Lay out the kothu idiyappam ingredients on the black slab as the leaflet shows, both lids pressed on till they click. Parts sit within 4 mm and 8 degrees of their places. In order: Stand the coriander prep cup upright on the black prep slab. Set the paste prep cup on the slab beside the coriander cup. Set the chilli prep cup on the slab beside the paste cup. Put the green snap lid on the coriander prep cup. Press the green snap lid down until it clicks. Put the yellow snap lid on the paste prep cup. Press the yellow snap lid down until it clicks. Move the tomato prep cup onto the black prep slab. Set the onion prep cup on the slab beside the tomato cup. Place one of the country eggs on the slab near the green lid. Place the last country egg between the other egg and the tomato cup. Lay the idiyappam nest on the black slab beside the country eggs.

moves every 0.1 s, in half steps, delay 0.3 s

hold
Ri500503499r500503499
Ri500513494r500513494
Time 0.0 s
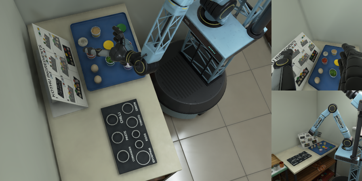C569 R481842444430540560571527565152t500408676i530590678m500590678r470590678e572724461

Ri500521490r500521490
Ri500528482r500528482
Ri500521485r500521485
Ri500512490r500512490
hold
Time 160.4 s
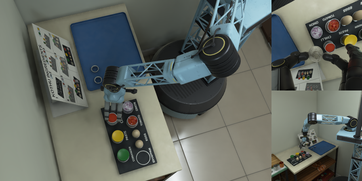C569 R498887386504600500486501401040t500464658i530600673m500528659r470601674e587746380

R549514399497514501500
R549518399498516499500
R551524400498516499500
R548530401498514499500
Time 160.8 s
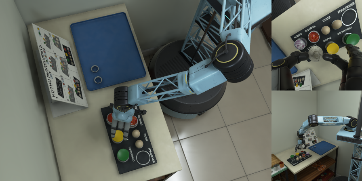C569 R509888364503600500475501403040t500464658i530600673m500528659r470601674e599750377

R548536403498514499500
R545546408498514499500
R540560421497512501500
R531568437497508501500
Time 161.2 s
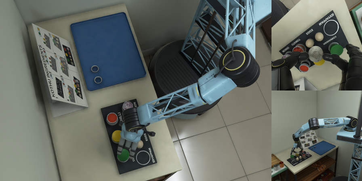C569 R520893343504600500464501407040t500464658i530600673m500528659r470601674e606758375

R518562462497506501500
R507546483
R501524498
R499508502
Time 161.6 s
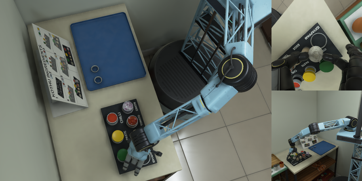C569 R528905326504600500456502410040t500464658i530600673m500528659r470601674e608771375

hold
hold
hold
hold
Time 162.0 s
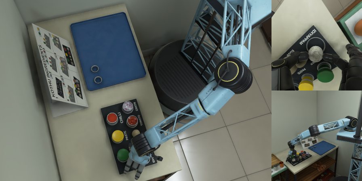C569 R529911324503600499455501411040t500464658i530600673m500528659r470601674e607776375

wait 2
R509504495
R519510491
R522516490502500501500
R516520494
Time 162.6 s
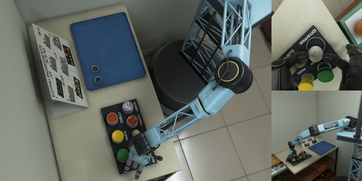C569 R529911324503600499455500411040t500464658i530600673m500528659r470601674e607776375

R506520496
R501518498
R500510500
hold
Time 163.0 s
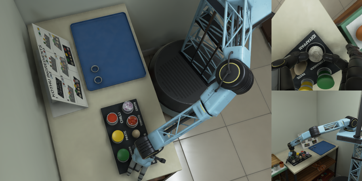C569 R533915322503600500455501411040t500464658i530600673m500528659r470601674e609779376

hold
hold
R499498502t500502499m500497499
R499494502t500501500m500499500
R500492500t500500501m500501500
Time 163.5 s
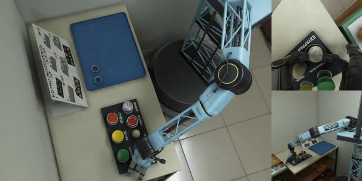C569 R533917322503600500455501411040t500464658i530600673m500528659r470601674e609781376

R500492500
R499494502t500499501m500502500
R499494502t500496505i500508496m500506500r500508495
R500494500t500492510i500515491m500510507r500516490
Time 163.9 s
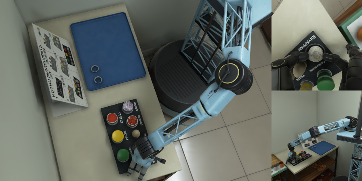C569 R533916322503600500455501411041t500464659i530600673m500528659r470601674e609780376

R500494500t500489515i500518488m500510511r500516490
Rt500491513i500515489m500511514r500514490
Rt500495507i500511492r500510492
Rt500497502r500507494
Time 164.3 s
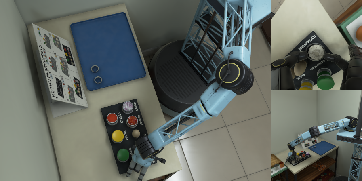C569 R533914322503600500455501411053t500459666i530610668m500535663r470610668e609779376

Rt500502497i500503497r500505496
Ri500501499
Ri500503497
Ri500505496
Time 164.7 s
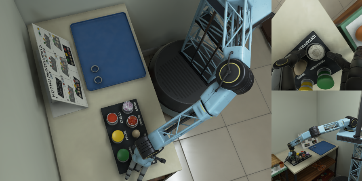C569 R533914322503600500455501411071t500450677i530623659m500544674r470622659e609779376

R500488500
R500472500i500503497
R502448505497500501500
R505430513492500503500
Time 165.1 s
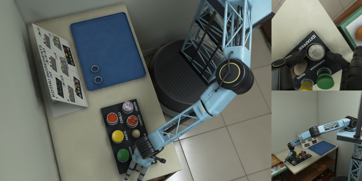C569 R533914322503600500455501411067t500454672i530623658m500544675r470625657e609779376

R512420523485500509500
R516420533479500513500
R520424539474500515500e563390505
R523428544471500516500e556394511
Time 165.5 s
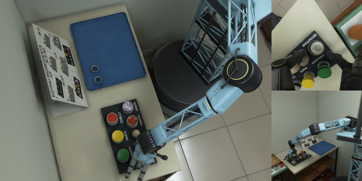C569 R534903323501600495455496411067t500454672i530625657m500544675r470624657e614770374

R522434546473502517500e550406515
R523444544476502516500e548428516
R517460536479500513500e549462512
R511480524485500509500
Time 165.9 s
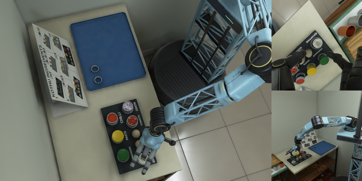C569 R538887331490596475456473414067t500454672i530625656m500544675r470624657e626746375

R505494513493500506500
hold
R499500502500500500500
hold
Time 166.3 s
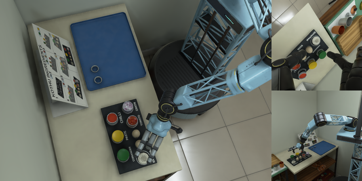C569 R541879337482591462459458419067t500454672i530625656m500544675r470624657e636737378

hold
hold
hold
hold
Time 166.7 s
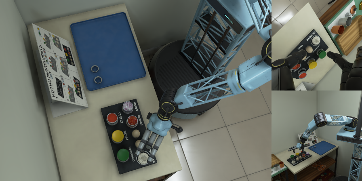C569 R541879338481591462459458419067t500454672i530625656m500544675r470624657e637737378

hold
hold
hold
hold
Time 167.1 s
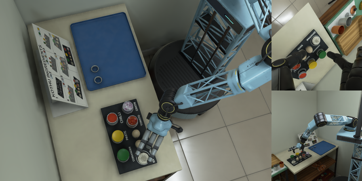C569 R541879338481591462459458419067t500454672i530625656m500544675r470624657e637737378

hold
hold
hold
hold
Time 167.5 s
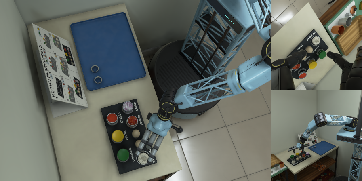C569 R541879338481591462459458419067t500454672i530625656m500544675r470624657e637737378

done
